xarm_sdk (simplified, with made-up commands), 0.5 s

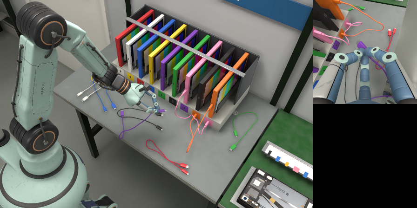R 370 -203 197, 33 -67 -66, -89 2 -46, 0, tips 0 -6 147, 8 4 147, -7 4 148. Base. Camera -226 -678 1205, 48 38 -79, 61 -79 -1
arm.set_servo_cartesian([370.2, -202.6, 196.5, -145.2, -36.1, -113.7])
arm.set_gripper_position(0)
arm.move_thumb(0.0, -6.1, 147.3)
arm.move_index(7.8, 3.6, 147.2)
arm.move_middle(-6.8, 3.6, 148.0)
base.move(0.0, 0.0, 0.0)

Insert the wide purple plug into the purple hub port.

arm.set_servo_cartesian([384.5, -202.0, 153.0, -151.4, -51.5, -95.4])
arm.move_thumb(0.0, 1.2, 143.2)
arm.move_index(-1.3, -1.0, 142.2)
arm.move_middle(3.0, -1.6, 142.0)
